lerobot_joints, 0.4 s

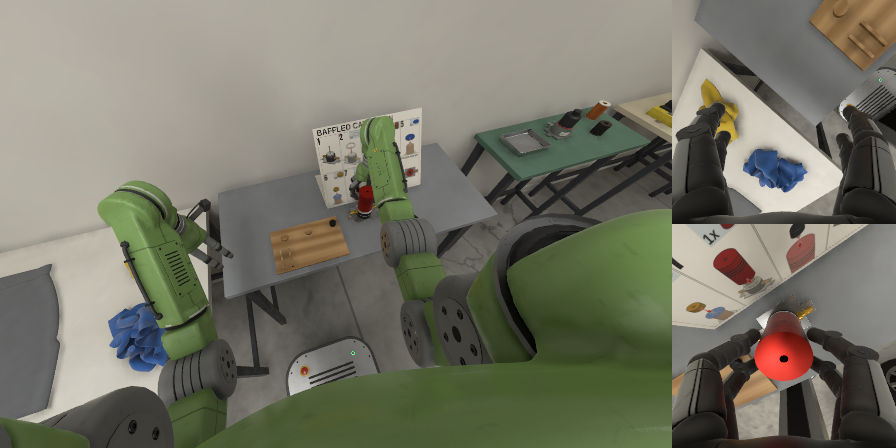R joints 10 7 65 33 131 133 -120, 571 -285 116, 0 0 -100, -49 -87 0, 51, tips 19 -34 147, 18 34 147, -18 34 147, -18 -34 146. L joints 5 -26 75 80 116 152 149, 483 235 196, 26 3 -97, -76 -61 -22, 126, tips 18 74 147, 18 -74 147, -18 -74 147, -18 74 147. Torso joints 771. Base. Head -17 57. Camera 100 -21 754, 51 -16 -84, -30 -95 0
{"right_j1.pos": 10.1, "right_j2.pos": 7.3, "right_j3.pos": 65.3, "right_j4.pos": 32.6, "right_j5.pos": 131.0, "right_j6.pos": 132.9, "right_j7.pos": -119.5, "right_grip.pos": 41, "right_thumb_x.pos": 18.8, "right_thumb_y.pos": -33.7, "right_thumb_z.pos": 146.8, "right_index_x.pos": 18.4, "right_index_y.pos": 33.5, "right_index_z.pos": 146.8, "right_middle_x.pos": -18.4, "right_middle_y.pos": 33.7, "right_middle_z.pos": 146.5, "right_ring_x.pos": -18.4, "right_ring_y.pos": -33.6, "right_ring_z.pos": 146.5, "left_j1.pos": 5.3, "left_j2.pos": -25.5, "left_j3.pos": 75.2, "left_j4.pos": 79.8, "left_j5.pos": 116.2, "left_j6.pos": 152.2, "left_j7.pos": 148.9, "left_grip.pos": 100, "left_thumb_x.pos": 18.4, "left_thumb_y.pos": 74.0, "left_thumb_z.pos": 146.6, "left_index_x.pos": 18.4, "left_index_y.pos": -74.1, "left_index_z.pos": 146.5, "left_middle_x.pos": -18.4, "left_middle_y.pos": -74.1, "left_middle_z.pos": 146.5, "left_ring_x.pos": -18.4, "left_ring_y.pos": 74.1, "left_ring_z.pos": 146.5, "t1.pos": 770.8, "forward.pos": 0.0, "left.pos": 0.0, "turn_left.pos": 0.0, "pan.pos": -17.5, "tilt.pos": 57.4}

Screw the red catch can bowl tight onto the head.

{"right_j1.pos": 10.2, "right_j2.pos": 6.6, "right_j3.pos": 70.7, "right_j4.pos": 25.3, "right_j5.pos": 133.8, "right_j6.pos": 128.6, "right_j7.pos": -158.6, "right_grip.pos": 33, "right_thumb_x.pos": 18.8, "right_thumb_y.pos": -26.5, "right_thumb_z.pos": 146.9, "right_index_x.pos": 18.4, "right_index_y.pos": 31.8, "right_index_z.pos": 146.8, "right_middle_x.pos": -18.4, "right_middle_y.pos": 28.7, "right_middle_z.pos": 146.5, "right_ring_x.pos": -18.4, "right_ring_y.pos": -28.6, "right_ring_z.pos": 146.5, "left_j1.pos": 5.3, "left_j2.pos": -25.5, "left_j3.pos": 75.2, "left_j4.pos": 79.8, "left_j5.pos": 116.2, "left_j6.pos": 152.2, "left_j7.pos": 148.9, "left_grip.pos": 100, "left_thumb_x.pos": 18.4, "left_thumb_y.pos": 74.0, "left_thumb_z.pos": 146.6, "left_index_x.pos": 18.4, "left_index_y.pos": -74.1, "left_index_z.pos": 146.5, "left_middle_x.pos": -18.4, "left_middle_y.pos": -74.1, "left_middle_z.pos": 146.5, "left_ring_x.pos": -18.4, "left_ring_y.pos": 74.1, "left_ring_z.pos": 146.5, "t1.pos": 770.8, "forward.pos": -0.1, "left.pos": 0.0, "turn_left.pos": 0.0, "pan.pos": -17.5, "tilt.pos": 57.4}
